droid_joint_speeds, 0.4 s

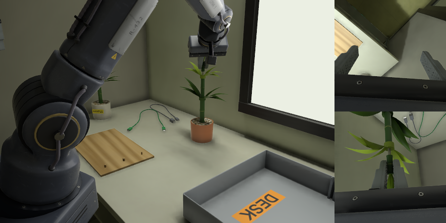R joints 45 21 26 87 8 33 -54, 586 -404 944, 68 20 -70, -29 96 -1, 10. L joints -16 -1 3 101 -19 88 21, 345 206 1030, 0 0 -100, 0 100 0, 110. Torso joints 398. Base. Camera -330 -507 1110, 91 23 -34, 23 -97 -2

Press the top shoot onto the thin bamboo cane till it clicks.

[0.05, 0.08, 0.02, 0.07, 0.02, -0.12, -0.09, 1.00, 0.00, 0.01, 0.00, -0.01, 0.00, 0.00, 0.00, 0.00, 0.000, 0.000, 0.000, 0.000]
